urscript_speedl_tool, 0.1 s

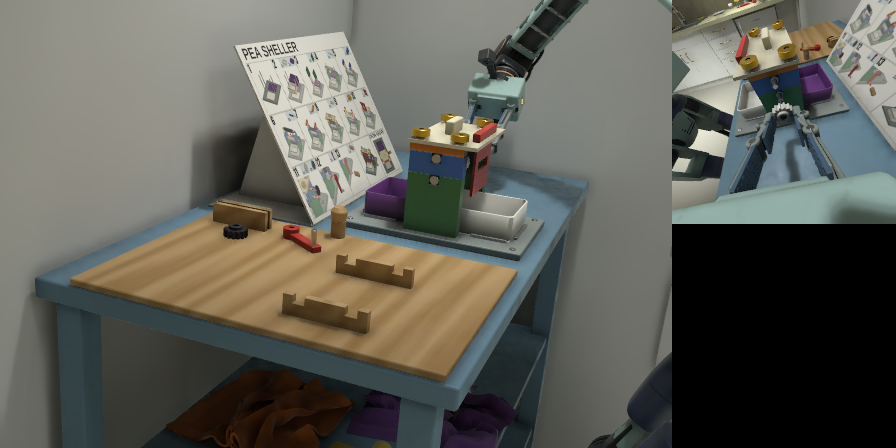R 262 303 1406, -34 50 -79, -92 0 40, 31. Base. Camera 1262, 2 31 95, 100 -6 0

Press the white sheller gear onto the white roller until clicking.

speedl(in_tool([0.010, 0.008, 0.020, 0.00, 0.00, 0.00]), a=5)
rq_move(253)
set_base([0.000, 0.000, 0.00])
